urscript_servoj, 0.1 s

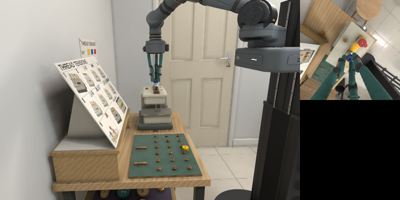R joints -46 90 55 68 -161 -67 -15, 511 -210 244, 0 1 -100, -19 -98 -1, 24. Torso joints 866. Base. Camera 561 832 413, -2 -96 -26, -100 2 -2
servoj([-0.8012, 1.5647, 0.9653, 1.1856, -2.8124, -1.1647, -0.2630])
rq_move(207)
set_torso([0.866])
set_base([0.000, 0.000, 0.0000])

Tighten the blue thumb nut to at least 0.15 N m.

servoj([-0.7564, 1.5172, 0.9531, 1.2128, -2.8274, -1.1599, 0.2341])
rq_move(226)
